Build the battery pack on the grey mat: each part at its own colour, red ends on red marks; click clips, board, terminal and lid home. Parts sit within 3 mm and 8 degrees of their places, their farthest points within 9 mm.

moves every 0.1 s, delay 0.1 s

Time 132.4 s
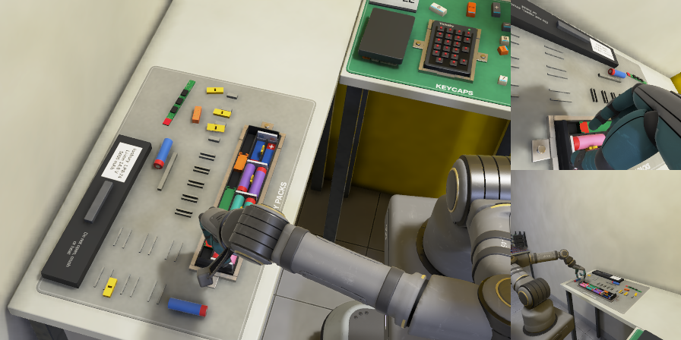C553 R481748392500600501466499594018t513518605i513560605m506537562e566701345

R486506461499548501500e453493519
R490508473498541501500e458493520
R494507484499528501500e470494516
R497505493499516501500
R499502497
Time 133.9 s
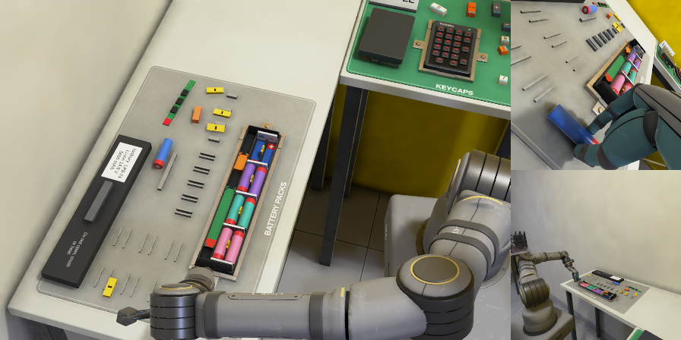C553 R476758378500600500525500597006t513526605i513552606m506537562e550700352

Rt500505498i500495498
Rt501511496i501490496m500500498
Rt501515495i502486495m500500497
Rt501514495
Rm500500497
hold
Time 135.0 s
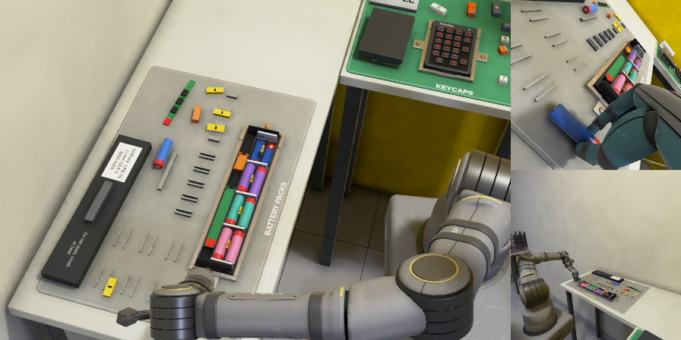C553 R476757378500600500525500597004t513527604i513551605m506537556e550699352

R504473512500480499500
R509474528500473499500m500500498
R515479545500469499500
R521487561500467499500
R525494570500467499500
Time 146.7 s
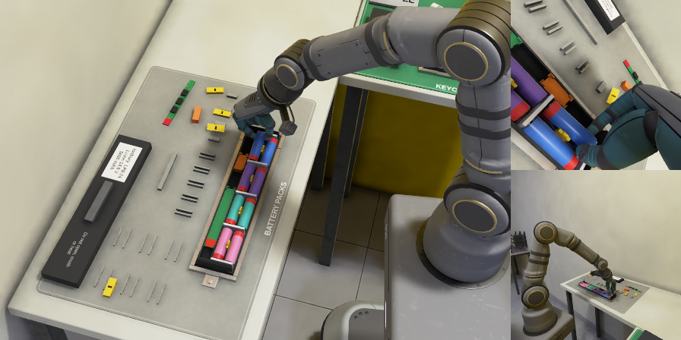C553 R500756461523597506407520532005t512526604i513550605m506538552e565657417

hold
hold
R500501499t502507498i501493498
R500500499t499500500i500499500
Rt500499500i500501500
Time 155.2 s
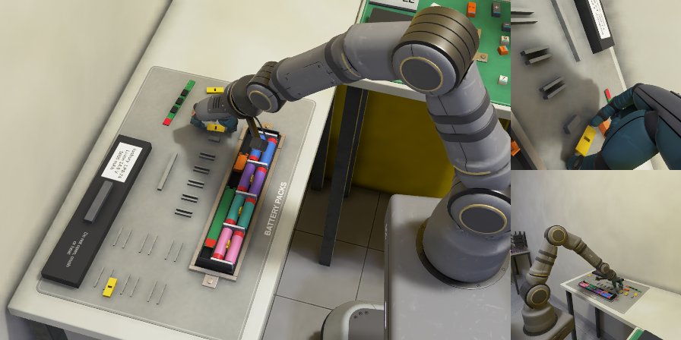C553 R480759469506593535402500517026t513513604i513566605m505536563e552663418

hold
Rt500503500i500497500
Rt500505500i500495500
hold
Rt500505500i500495500
Rt500504500i500495500
Rt500504500i500495500
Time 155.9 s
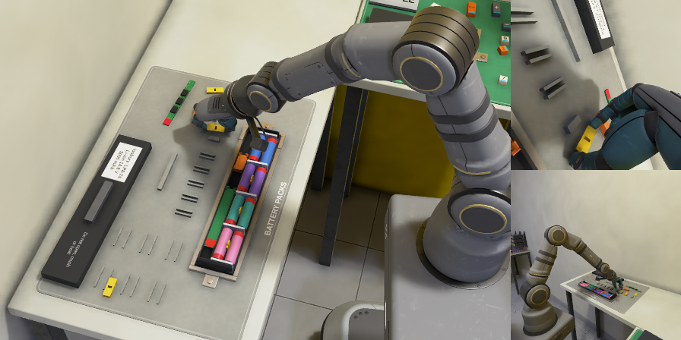C553 R480759469506593535402500517018t513518604i513561605m505536562e552663418

Rt500501500i500497500
Rt501504499i501495499m500500499
Rt501509498i501490498m500500498
Rt501513497i502486496m501500497
Rt500510498i501489497
Rt500507499i501492499m500500497
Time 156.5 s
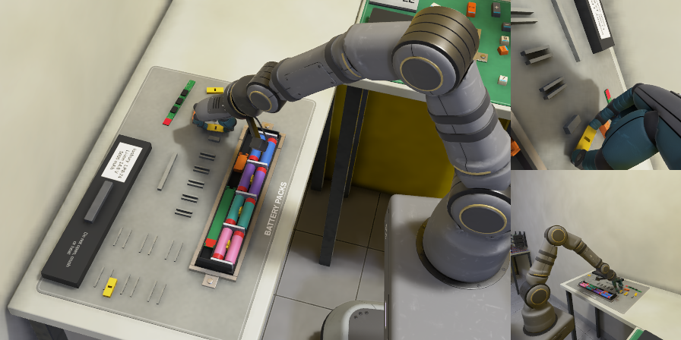C553 R480759469506593535402500517015t513520604i513559605m505536560e552663418

Rt500506499i500494499
Rm500500497
hold
Ri501494499m500500498
Rm500501498
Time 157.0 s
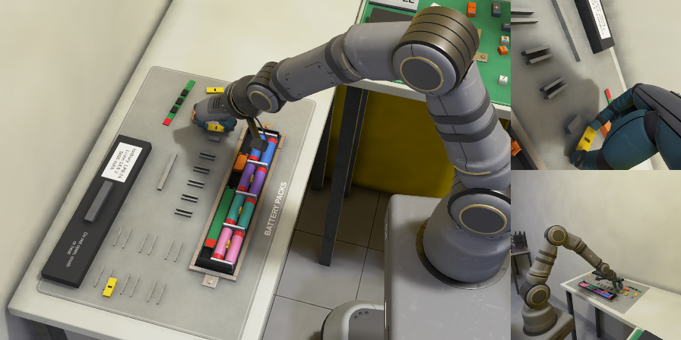C553 R480759469506593535402500517016t512519604i512559605m505536556e552663418

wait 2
R499495500
R500491500499500500500
R500484500493501501500
R501480500485502502500
R503477494478503504500
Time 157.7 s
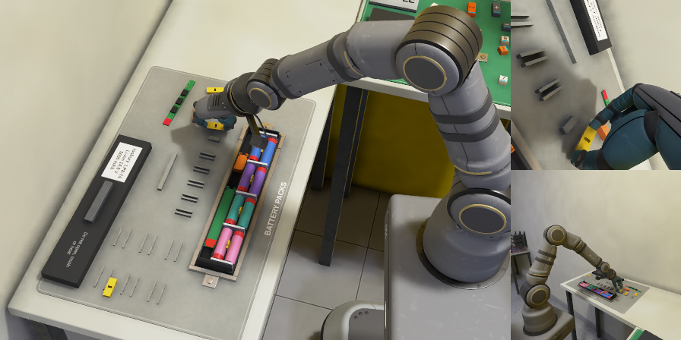C553 R480756469506595532402500518017t512519604i513559605m505537555e556661420

R507474481473503506500t501507499i501493499
R511476462471503507500t501509498i501492498
R516483442469503508500t501510498i501490498m500501499
R519491427469503508500t501511498i501489497
R522497419468503508500t501512497i502488497m500500499
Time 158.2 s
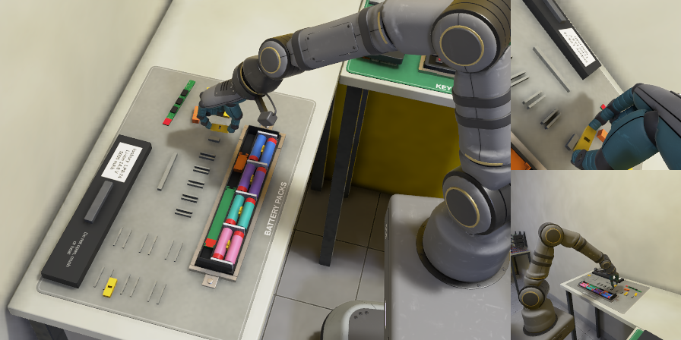C553 R484749456499600497402499522016t513519604i513559605m505538554e569658423

R522501422468503508500t501514497i502486497m500500499
R520503432468503508500
R516506447470503508500
R511509463474503508500
R507509477480503506500
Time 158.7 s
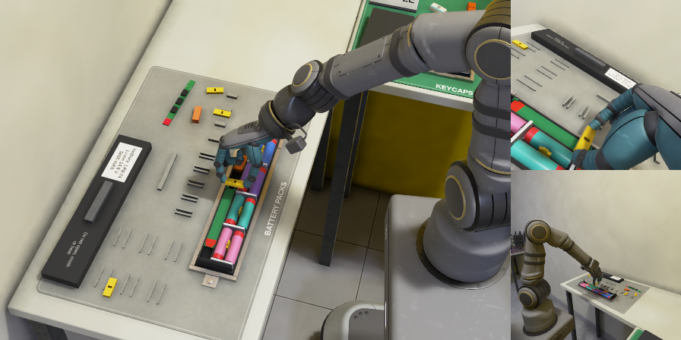C553 R491749428487590459404498526016t513520604i513558606m505538553e573656416

Rt501509498i501491497
Rt501506499i501494498
R500501498m500500501
Rt500506499
hold
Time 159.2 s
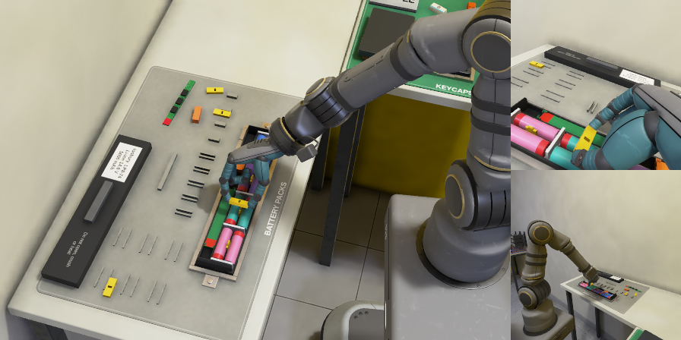C553 R492751423482583447404498529017t513519604i513559605m505538553e573656419

hold
hold
R500502499506500498500
R500503498513500496500
R499504497519500494500
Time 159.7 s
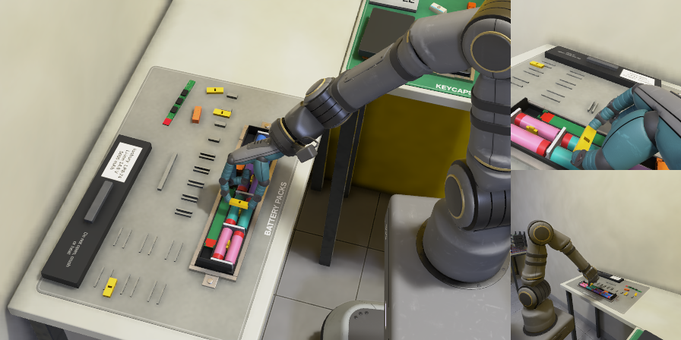C553 R492751423483584449404498529017t513519604i513559605m505538554e573656417

R499504497522500492500
R499504497523500492500
R499504497522500492500
R499505498517500495500
R499505499
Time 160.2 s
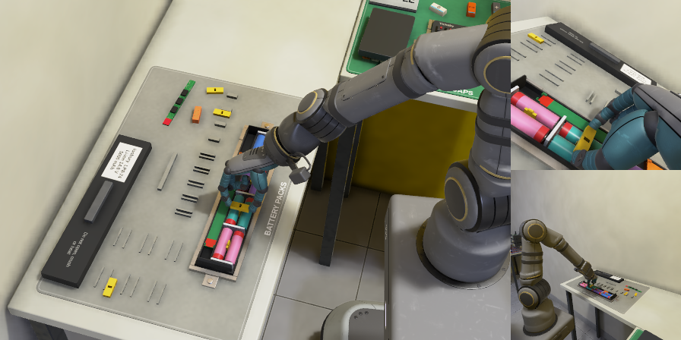C553 R492753422493596474404500528017t512519604i513559605m505538554e574655408

R499506500
R499506500
R500505500
R500505501
Rt501508499i500493499
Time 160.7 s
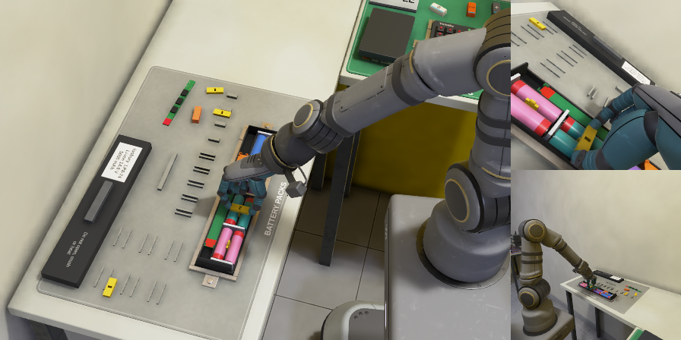C553 R492755422494598481404499528017t513519604i513559605m505538554e573655409

Rt501510498i500492498
Rt502511498i501490498m500500499
Rt501512497i501489498
Rt501514497i502488498
Ri502487497
Rt500510498i501490498
R499501500t500503499i500497499
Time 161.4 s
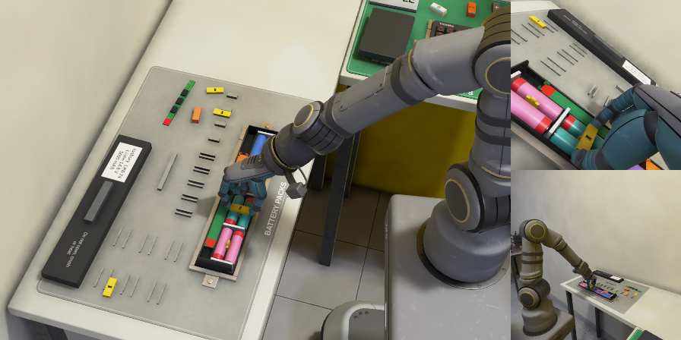C553 R492756423494598481404499528016t513519604i513558605m505538553e573655410

R499500500t500499500i500501500
Rt500499500i500501500
R500498500t500498500i500502500
R499493501t500498500i500502500
R500487501t500495500i500505500m500500502
R500483501t500496500m500499505
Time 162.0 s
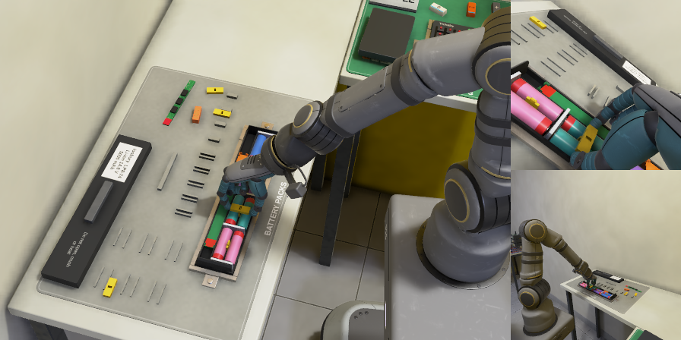C553 R492755422494598480404500528021t513516604i513561605m505538553e574655408

R500482500m500498506
R500486500i500502500m500499506
Rm500500504
Rm500500503
Rm500500502
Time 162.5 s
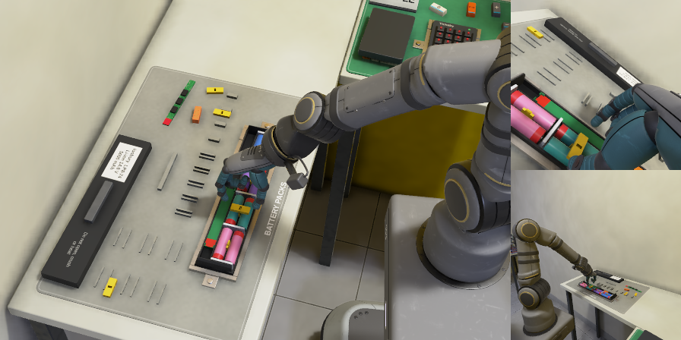C553 R492749422494598481404500528026t513513604i513566605m505536561e576655402

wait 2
Rt500499500i500501500
Rt500494501i500507501
Rt500486501i500515501
Rt500481499i500518499
Rt500483498i500515497
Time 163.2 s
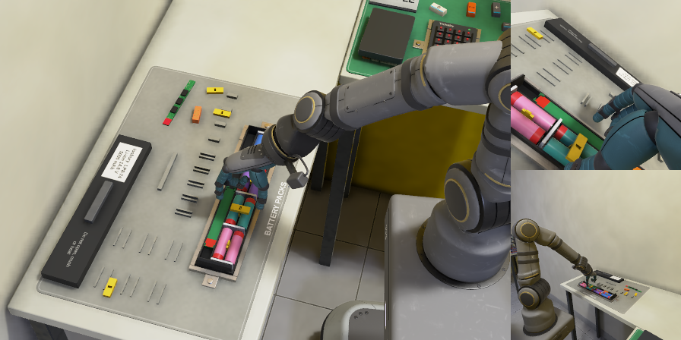C553 R492749422494598480404500528046t513500605i513580606m505536562e576655402

hold
hold
hold
hold
R493500496501491500500t500508501i500492501
R485500491502482500500t500511498i500485493
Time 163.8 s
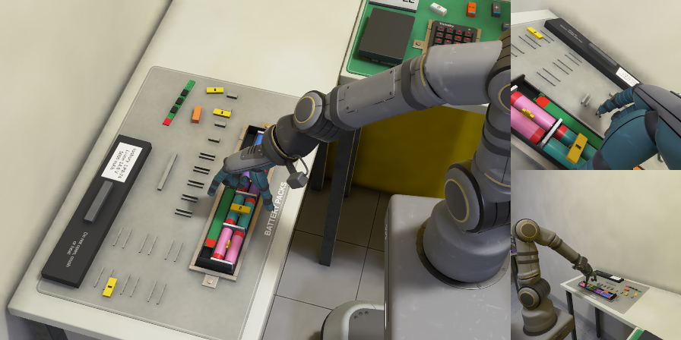C553 R492749422494598481404500527058t513491604i512587604m505536562e576655403

R474501483504470499500t500513493i500483488
R464501477505461500500t500512488i501489488
R451501468505456501500t500510489i500498494
R441502461505453502500t500504494i500498498
R434504455506452502500t500502498i500500499
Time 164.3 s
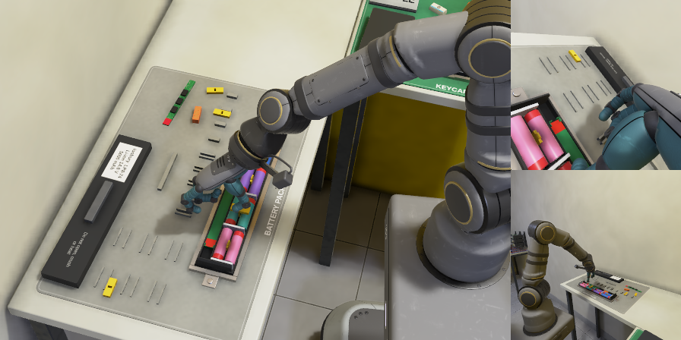C553 R478749413502599485402499479031t513510592i513569592m505536562e565659422

R431505453506452503500t500501501i500497499m500500499
R430506452506452504500t500499500i500499500m500501500
R431506453506452504500t500501500i500498500
R439507457505452505500t500504498i501495499m500500498
R449508465504453506500t500500499i500499500m500499500
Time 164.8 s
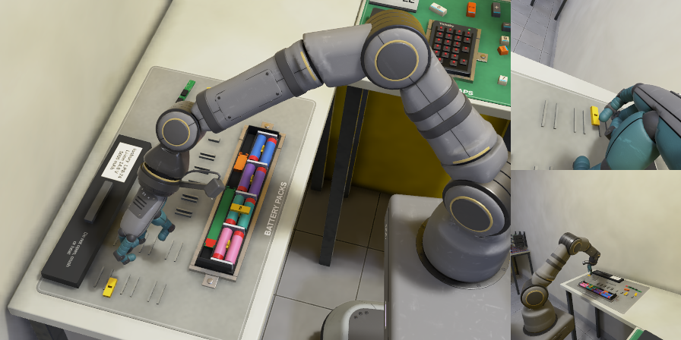C553 R451751395505600495435500424028t513511592i513566591m505537562e537678429

R464512476503458506500t500500499i500502500m500500501
R477513485502466505500
R488511492501477504500
R494506497
hold
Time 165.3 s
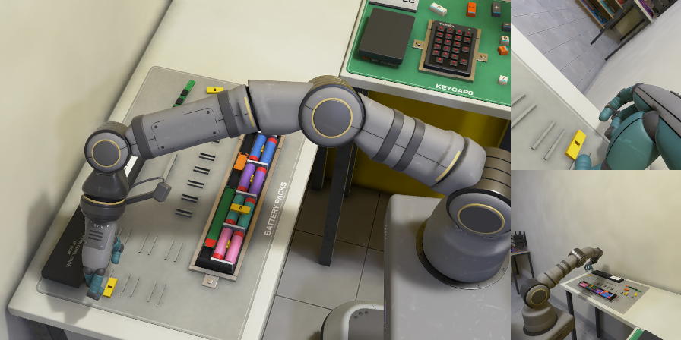C553 R441755388500600499473499404029t513511591i513567591m505537563e522698422

hold
hold
hold
R500511500t500503499i500497500
R501521500501501500500t501506499i501495500
R501524500t501505500
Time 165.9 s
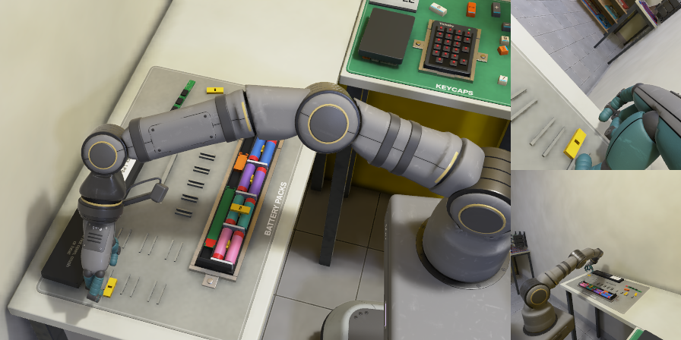C553 R441758388500600499475499403025t513514590i513565591m505537563e522699422

R501519501i500495500
R500511501t500502500i500495500
Ri500495500
Rt499496500i500495500
Rt500498500i500500501
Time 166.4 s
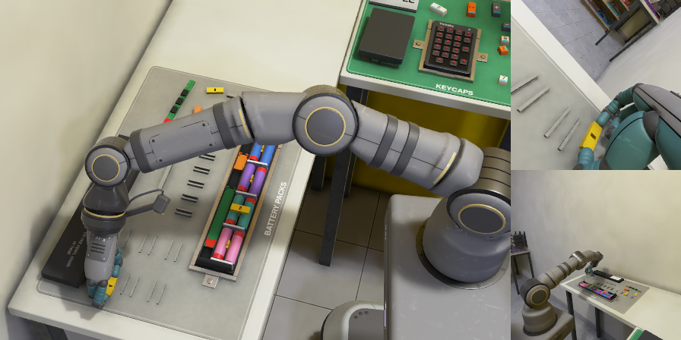C553 R441763388500600500474500403019t513516590i514558591m505537563e521701423

Rt500502499i500499499m500500499
Rt501507499i501495498m500500497
Rt500509498i501493497
Rm500500497
Rt500508498i501492497m500500497
